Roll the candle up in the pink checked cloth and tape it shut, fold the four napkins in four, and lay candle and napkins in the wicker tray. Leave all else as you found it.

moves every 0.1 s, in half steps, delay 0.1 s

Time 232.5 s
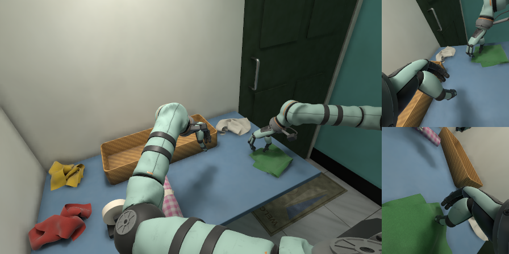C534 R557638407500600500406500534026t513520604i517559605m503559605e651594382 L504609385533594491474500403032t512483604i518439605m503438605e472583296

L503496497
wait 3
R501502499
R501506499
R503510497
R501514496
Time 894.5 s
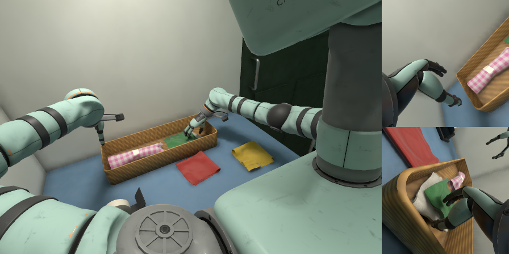C534 R492637440480595524414495449050t513508605i517571605m503570605e567589389 L416591386485598512542517411068t513501605i518420605m503420605e414545287

R503476494
R504468493
R503460492497500500500
R503454489496500499500
R506450486
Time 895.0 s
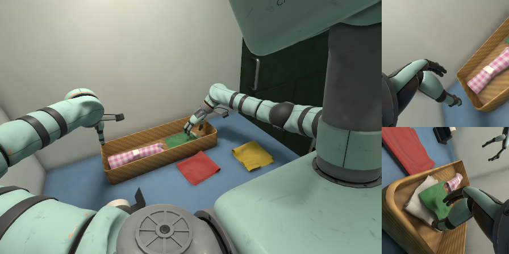C534 R492631439480595523414495449050t513508605i517571605m503570605e569589390 L416591386485598512542517411068t513501605i518420605m503420605e414545287

R509450483497500497500
R510452479494500497500e513482510
R510460476494498497500e515484510
R510470473494498497500e514494506
R513480471494500497500e517502503
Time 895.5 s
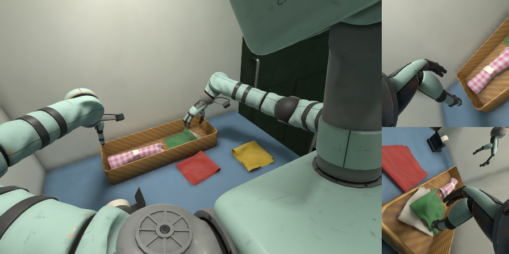C534 R493619434483597520414495449050t513508605i517571605m503570605e574585393 L416591386485598512542517411068t513501605i518420605m503420605e414545287

R518486466494500497500
R519490459494498497500
R519492456494496497500
R521494455493496496500
R521496455493498496500
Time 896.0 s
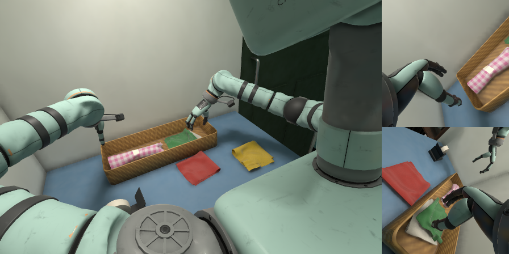C534 R497615424485598515415496448050t513508605i517571605m503570605e582588394 L416591386485598512542517411068t513501605i518420605m503420605e414545287

R519496456494498494500
R518500458494498494500
R518508458496500496500
R519514456494500497500
R519522459493500496500
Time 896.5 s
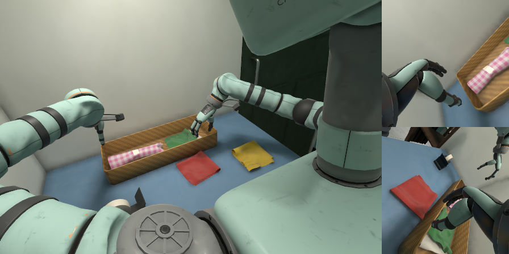C534 R502616412490599511415497447050t513508605i517571605m503570605e590590394 L416591386485598512542517411068t513501605i518420605m503420605e414545287

R516526465496500496500
R513528473496498496500
R509530480
R506534486497500497500
R506536492496500496500
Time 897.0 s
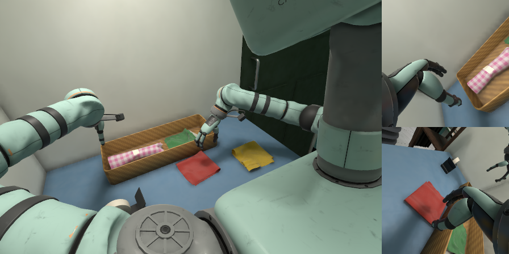C534 R506624404493600507415498447050t513508605i517571605m503570605e594595392 L416591386485598512542517411068t513501605i518420605m503420605e414545287

R503538494
R501538496497500500500
R503532497
R503522497
R503510497
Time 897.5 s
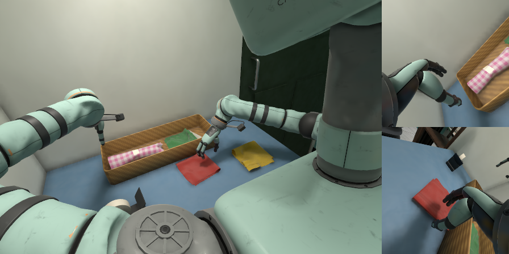C534 R506635402495600504415498447050t513508605i517571605m503570605e594600389 L416591386485598512542517411068t513501605i518420605m503420605e414545287

hold
R501498499
R501498499499500499500
hold
R503496500
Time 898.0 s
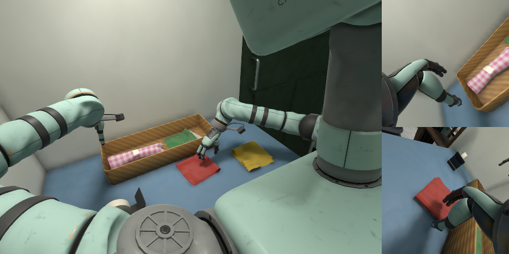C534 R506637402496600503415498447050t513508605i517571605m503570605e594601389 L416591386485598512542517411068t513501605i518420605m503420605e414545287

Rt500503500i500498500m500497500
R501498499t500505500i500495500m500495500
R501502499t500505500
R501506499501500499500t500507500i500496500m500498500
R501508499t500501500i500499500m500499500
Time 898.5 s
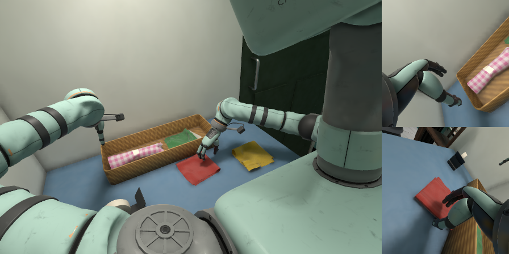C534 R506638402496600503415498447043t513511605i517567605m503567605e594601389 L416591386485598512542517411068t513501605i518420605m503420605e414545287

R501510499t500506499i500495499m500497499
R501510499t500499500i501500500m500499500
R501510499i500501500
R501510499501500499500m500501500
R501510499m500501500
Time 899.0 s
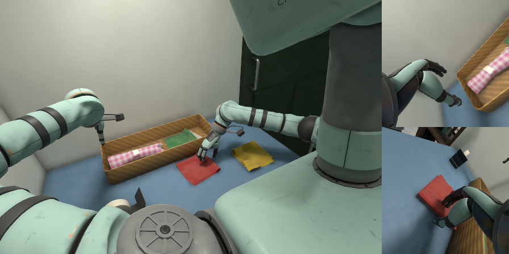C534 R506641402497600504415499447037t513515604i518565605m503565605e593603388 L416591386485598512542517411068t513501605i518420605m503420605e414545287

R503508497
R503506497
R501504499
hold
R503500500501500499500
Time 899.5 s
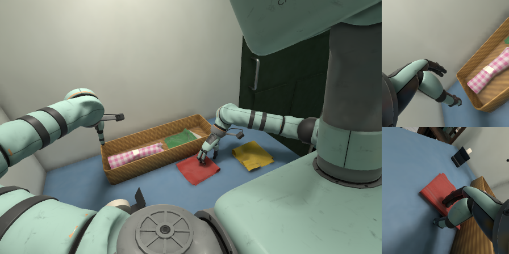C534 R506644402497600504415500447039t513514605i517565605m503566605e593604387 L416591386485598512542517411068t513501605i518420605m503420605e414545287

hold
hold
R500502497500500503500t500503500i500498500m500497500
R496502496499500504500t500505500i500495500m500495500
R496502496t500505500
R496500496499500501500t500505500i500496500m500495500
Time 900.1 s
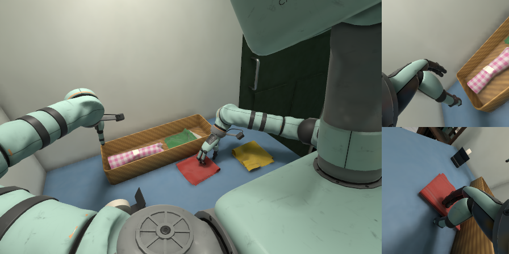C534 R506644402496600504415498447035t513515605i517563605m503563605e592604387 L416591386485598512542517411068t513501605i518420605m503420605e414545287

R496500496t500505500i500496500m500495500
R496500496i500497500
R496500496t500505499i500497500m500495500
R496500496t500506499i500497500m500495500
R496500496500500503500t500505500i500497501
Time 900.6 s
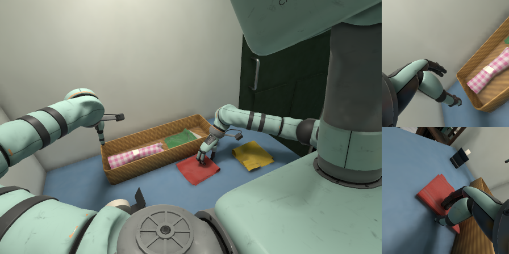C534 R504644401495600503415498447024t513520605i517556605m503556605e591604387 L416591386485598512542517411068t513501605i518420605m503420605e414545287

R497500494t500504500i500498501m500495500
R499500496499500501500t500503500i500497500m500496500
R497500497t500505500i500496500m500495500
R497500497499500501500m500495500
R499502496t500506500i500497500m500495500
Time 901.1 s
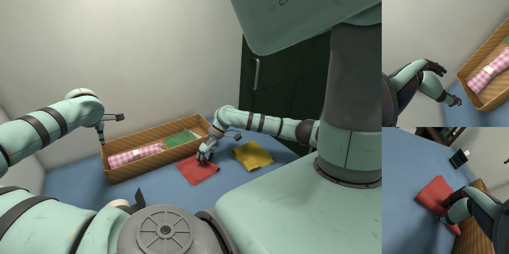C534 R503644400494600502415496447013t513524605i517551605m503549605e591605386 L416591386485598512542517411068t513501605i518420605m503420605e414545287

R500502497t500507499i500496500m500495500
Rt500508499i500496500m500495500
Rt501509499i500496500m500494500
Ri500495500m500494499
Rt500504499i500495500m500494499
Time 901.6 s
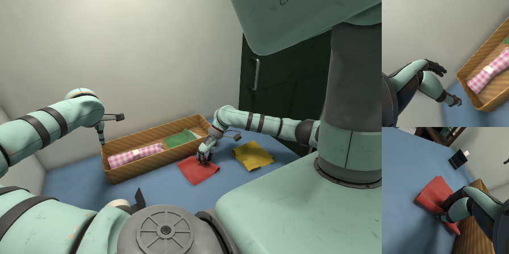C534 R502644400494600502415495447006t512526606i517546605m503544606e590605386 L416591386485598512542517411068t513501605i518420605m503420605e414545287

Ri500495499m500500499
Rt500506498i500497499m500499499
Rt501516495i500493497m501496498
Rt502526490i499489494m501492496
Rt504532486i498485492m501490495
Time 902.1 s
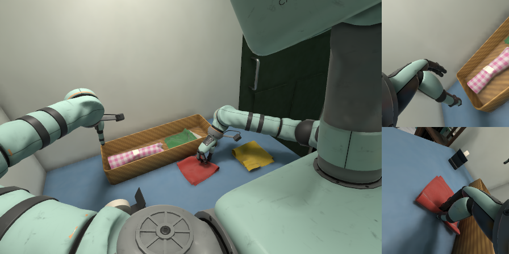C534 R502644400494600502415495447000t513527605i517540605m503540605e590605386 L416591386485598512542517411068t513501605i518420605m503420605e414545287

hold
Ri498485492
hold
hold
R503498497500502503500
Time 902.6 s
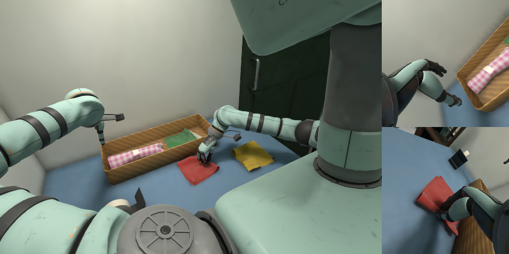C534 R502644400493600502415495447000t513529605i518541605m505540605e590605386 L416591386485598512542517411068t513501605i518420605m503420605e414545287

R503494497499502504500
R503486497499500504500
R504480496500500506500
R504478496498500507500
R504478496498500507500
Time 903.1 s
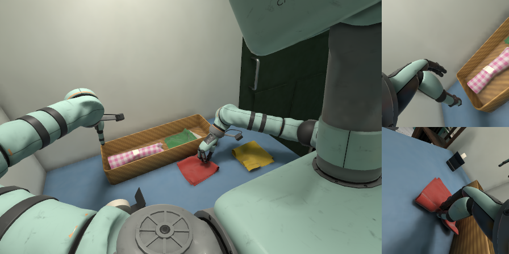C534 R503641399489599501415492448000t513530605i518541605m505540605e592605386 L416591386485598512542517411068t513501605i518420605m503420605e414545287

R504476496498500507500
R504478496498500507500
R501478496497500508500
R501478496497502508500
R500478494497502508500
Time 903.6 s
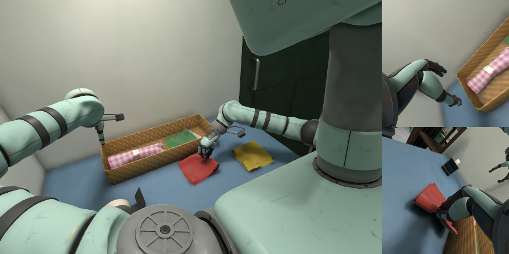C534 R503635399482598499416485448000t513530605i518541605m505540605e595605386 L416591386485598512542517411068t513501605i518420605m503420605e414545287

R500480494498502507500
R499484496498502507500
R499488496
hold
hold
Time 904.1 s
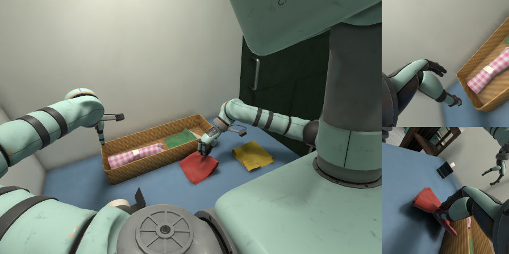C534 R502632398477597498416479450000t513530605i518541605m505540605e597606386 L416591386485598512542517411068t513501605i518420605m503420605e414545287

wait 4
R500496500
hold
R501498499
hold
R503496497
R501488496500502503500
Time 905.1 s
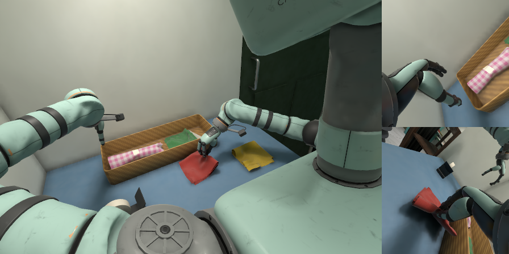C534 R502632398477597498416479450000t513530605i518541605m505540605e596606386 L416591386485598512542517411068t513501605i518420605m503420605e414545287

R500480494499502504500
R499472493497502506500
R497464491497502508500
R496460493497502508500
R496458493497502508500
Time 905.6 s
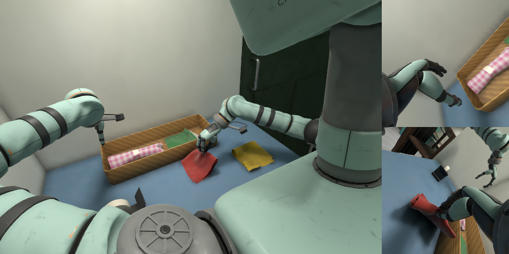C534 R501625396472596497416474452000t513530605i518541605m505540605e597605386 L416591386485598512542517411068t513501605i518420605m503420605e414545287

R496458493498504507500e494496503
R493458493497504506500e491496503
R492456494496502507500
R493456496497502508500
R492454497498502507500
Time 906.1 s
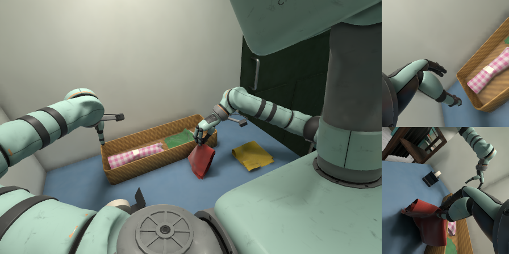C534 R498614395466594495417467455000t513530605i518541605m505540605e597603387 L416591386485598512542517411068t513501605i518420605m503420605e414545287

R490454498498502507500
R492456500497504506500
R490458501499504504500
R489460500500502506500
R487466501500502506500
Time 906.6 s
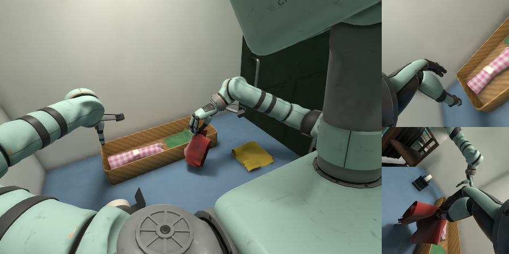C534 R495602395461592495418462458000t513530605i518541605m505540605e595599390 L416591386485598512542517411068t513501605i518420605m503420605e414545287

R484468507500502506500
R481470510500502506500
R479470515
R477472519500502503500
R473474524500504506500
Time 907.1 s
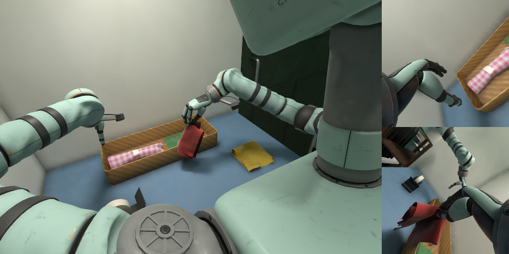C534 R489594398457590495419459459000t513530605i518541605m505540605e589595392 L416591386485598512542517411068t513501605i518420605m503420605e414545287

R471476528
R473482526501502504500
R473486526501502504500
R473490526501502504500
R476496526
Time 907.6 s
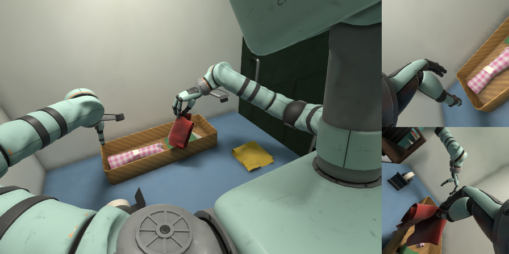C534 R480590406454589496419456460000t513530605i518541605m505540605e580590393 L416591386485598512542517411068t513501605i518420605m503420605e414545287

R477498525503502503500
R476498526501504504500
R476500526
R476502526
R474502528500502503500
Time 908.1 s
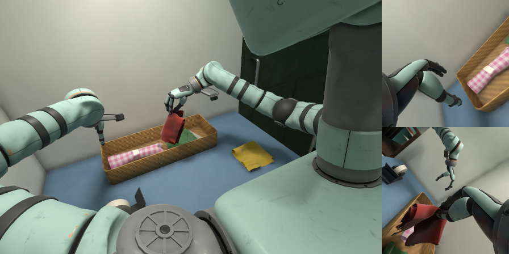C534 R473590414452588497420454462000t513530605i518541605m505540605e571587392 L416591386485598512542517411068t513501605i518420605m503420605e414545287

R474504528501502504500
R477508528
R480510525501502501500
R484508521
R490506513
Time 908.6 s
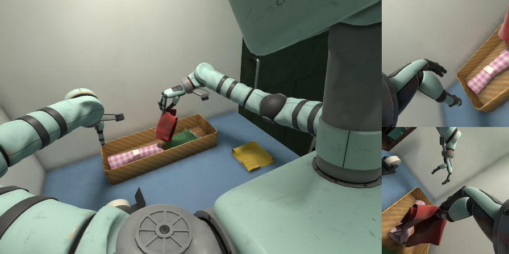C534 R465593422450587497420453462000t513530605i518541605m505540605e560580389 L416591386485598512542517411068t513501605i518420605m503420605e414545287

R496502504
hold
R506496497501502501500
R506496497
hold
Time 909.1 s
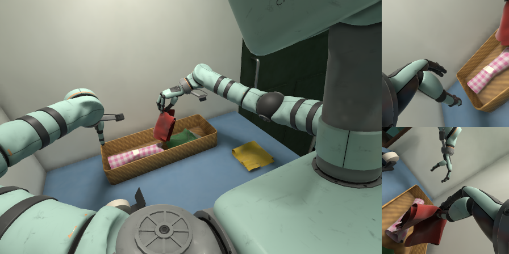C534 R464594424450586498420453463000t513530605i518541605m505540605e557578388 L416591386485598512542517411068t513501605i518420605m503420605e414545287

hold
hold
hold
R507494496
hold
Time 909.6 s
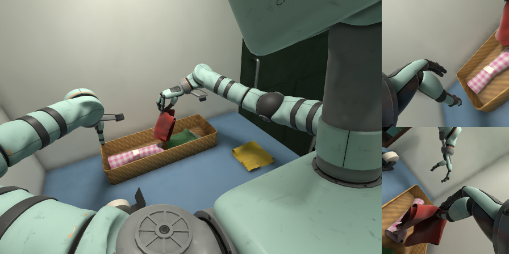C534 R464594424450586498420453463000t513530605i518541605m505540605e557578388 L416591386485598512542517411068t513501605i518420605m503420605e414545287

hold
hold
hold
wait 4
R501502496
R499506496
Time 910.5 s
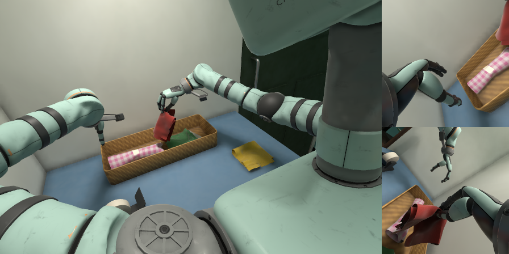C534 R464594424450586498420453463000t513530605i518541605m505540605e557579388 L416591386485598512542517411068t513501605i518420605m503420605e414545287

R497510494
R497514494500502503500
R497518494
R500518494501500501500
R503518497503500503500
